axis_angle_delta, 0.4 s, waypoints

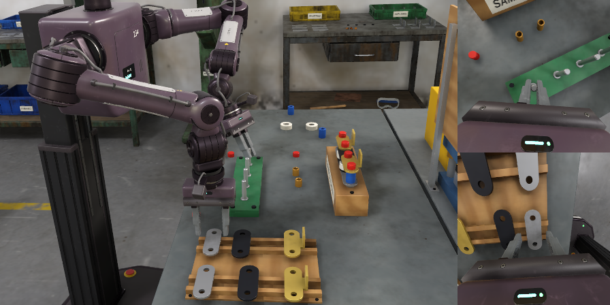R 454 -343 53, 0 0 -100, -98 -17 0, 51. L 447 63 57, 43 -17 -88, -36 -93 0, 11. Base. Camera 769 -1266 684, -25 87 -41, 96 26 -4

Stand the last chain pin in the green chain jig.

right position: 0.0 0.0 -2.6
left position: 0.0 0.0 0.0; rotation: 0.98 -0.19 0.04 0.1; gripper: 0.0
base: 0.0 0.0 0.0
